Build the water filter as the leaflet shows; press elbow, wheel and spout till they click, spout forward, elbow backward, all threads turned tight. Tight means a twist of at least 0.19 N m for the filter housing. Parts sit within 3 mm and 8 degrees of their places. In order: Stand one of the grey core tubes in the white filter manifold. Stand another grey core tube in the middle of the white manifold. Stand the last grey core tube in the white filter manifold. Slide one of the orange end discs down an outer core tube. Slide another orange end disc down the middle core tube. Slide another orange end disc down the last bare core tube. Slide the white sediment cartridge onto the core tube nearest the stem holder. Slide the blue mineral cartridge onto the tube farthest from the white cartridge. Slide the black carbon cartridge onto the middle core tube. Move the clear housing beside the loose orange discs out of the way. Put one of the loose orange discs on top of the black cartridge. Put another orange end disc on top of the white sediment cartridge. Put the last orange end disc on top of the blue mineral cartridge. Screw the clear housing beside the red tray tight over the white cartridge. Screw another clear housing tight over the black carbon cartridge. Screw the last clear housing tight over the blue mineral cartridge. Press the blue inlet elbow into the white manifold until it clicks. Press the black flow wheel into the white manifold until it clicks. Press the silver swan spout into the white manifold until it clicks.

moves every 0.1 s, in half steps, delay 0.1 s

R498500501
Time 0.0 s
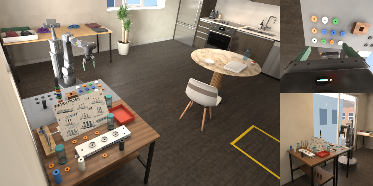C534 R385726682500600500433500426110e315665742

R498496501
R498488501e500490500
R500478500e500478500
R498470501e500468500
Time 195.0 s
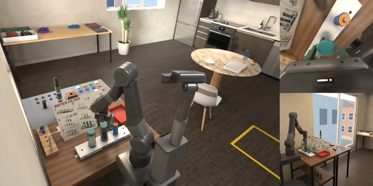C534 R454744487500600500599500487069e492610449

R503498501499384498500
R500500500500384500500
R500500500500384500500
R502500499500384500500
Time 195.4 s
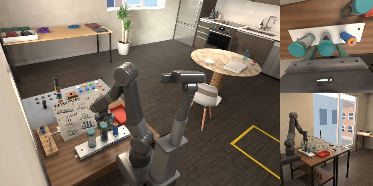C534 R454744488500600500573500568069e492610450

R502498499500384500500
R502498499500382500500
R502500499500382500500
R502500499500384500500
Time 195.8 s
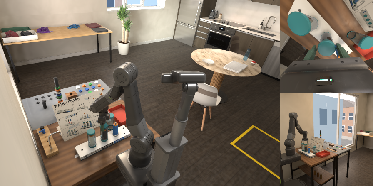C534 R454744487500600500495500600069e492610450

R502500499500384500500
R500498500500384500500
R500498500500388500478
R503500501500408500500
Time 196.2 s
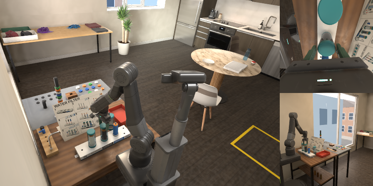C534 R454744487500600500420500560069e492610450

R503500501500436500500
R502500499500488500500
R500498500500538500500
R502500499500580500500
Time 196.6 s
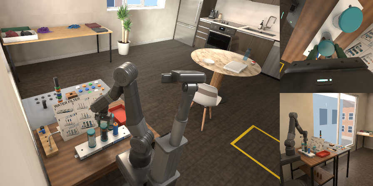C534 R454744488500600500402500520057e492610450

R502500499500606500500
R502500499500614500500
R502500499500616500500
R502500499500618500500
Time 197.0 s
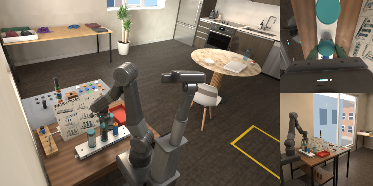C534 R454744488500600500438500579057e492610450

R502500499500618500500
R502500499500616500500
R502500499500616500500
R502500499500616500500
